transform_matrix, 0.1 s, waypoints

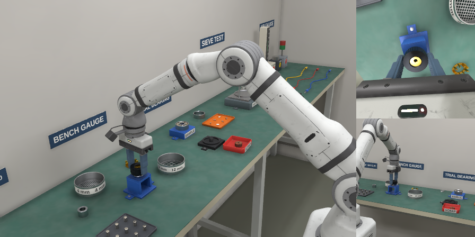R 700 1 87, 0 1 -100, 98 -22 0, 49. Camera 70 818 675, 46 -80 -38, -87 -49 -3
matrix: 0.217 0.976 0.000 0.700 0.976 -0.217 0.005 0.001 0.005 -0.001 -1.000 0.087; gripper: 0.049

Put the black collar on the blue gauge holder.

matrix: 0.834 0.551 -0.002 0.701 0.551 -0.834 0.002 0.000 0.000 -0.002 -1.000 0.086; gripper: 0.040
